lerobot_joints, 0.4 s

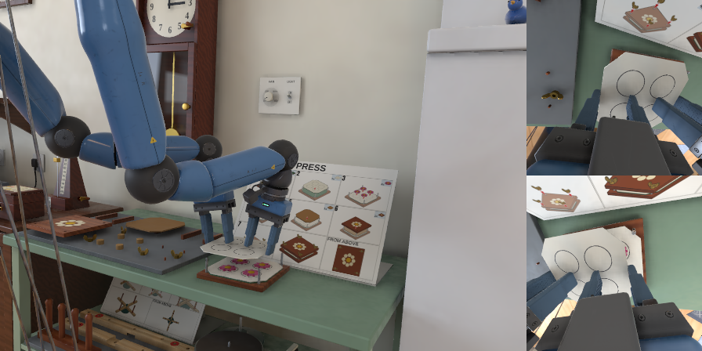R joints 22 9 94 11 -108 -23, 458 -323 816, -1 20 -98, 7 -98 -20, 47. L joints -46 30 64 7 -85 50, 450 -211 816, 2 -19 -98, 7 -98 19, 48. Torso joints 687. Base. Camera -422 -801 1105, 87 47 -12, 48 -88 5
{"right_j1.pos": 21.8, "right_j2.pos": 8.9, "right_j3.pos": 94.4, "right_j4.pos": 11.2, "right_j5.pos": -108.0, "right_j6.pos": -22.7, "right_grip.pos": 51, "left_j1.pos": -46.3, "left_j2.pos": 29.5, "left_j3.pos": 63.8, "left_j4.pos": 6.9, "left_j5.pos": -84.6, "left_j6.pos": 50.1, "left_grip.pos": 51, "t1.pos": 686.7, "forward.pos": 0.0, "left.pos": 0.0, "turn_left.pos": 0.0}

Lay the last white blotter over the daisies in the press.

{"right_j1.pos": 25.1, "right_j2.pos": 9.7, "right_j3.pos": 93.2, "right_j4.pos": 10.9, "right_j5.pos": -108.4, "right_j6.pos": -26.3, "right_grip.pos": 49, "left_j1.pos": -48.3, "left_j2.pos": 32.5, "left_j3.pos": 58.8, "left_j4.pos": 7.5, "left_j5.pos": -81.9, "left_j6.pos": 52.0, "left_grip.pos": 49, "t1.pos": 686.7, "forward.pos": 0.0, "left.pos": -0.1, "turn_left.pos": 0.0}
